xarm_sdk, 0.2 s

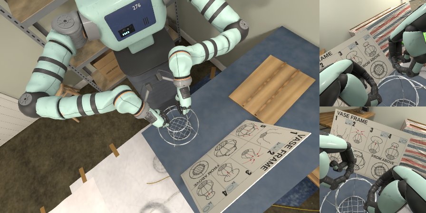R 456 -44 1047, -18 43 -89, 98 8 -16, 0, tips 14 33 91, 16 42 92, 6 37 58. L 455 14 1047, 7 -36 -93, -100 -4 -6, 0, tips 15 -33 91, 16 -42 92, 6 -37 58. Base. Camera 663 -32 1652, -40 -3 -92, 40 89 -20
right.set_servo_cartesian([455.9, -43.8, 1046.7, -169.8, -25.9, 90.4])
right.set_gripper_position(0)
right.move_thumb(14.5, 32.9, 90.6)
right.move_index(16.0, 42.0, 91.8)
right.move_middle(5.7, 36.5, 58.5)
left.set_servo_cartesian([455.3, 13.6, 1046.9, -176.2, -21.0, -89.3])
left.set_gripper_position(0)
left.move_thumb(14.6, -33.1, 90.5)
left.move_index(16.1, -42.1, 91.6)
left.move_middle(5.7, -37.2, 58.1)
base.move(0.0, 0.0, 0.0)

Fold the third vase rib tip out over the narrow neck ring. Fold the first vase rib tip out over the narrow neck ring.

right.set_servo_cartesian([455.7, -43.5, 1042.0, -169.9, -25.9, 90.4])
right.set_gripper_position(4)
right.move_thumb(14.7, 35.1, 89.8)
right.move_index(16.0, 39.9, 90.7)
right.move_middle(5.7, 36.5, 57.5)
left.set_servo_cartesian([455.1, 13.9, 1042.1, -176.2, -21.0, -89.3])
left.move_thumb(14.5, -34.9, 89.3)
left.move_index(16.3, -40.2, 90.3)
left.move_middle(5.7, -37.1, 58.4)
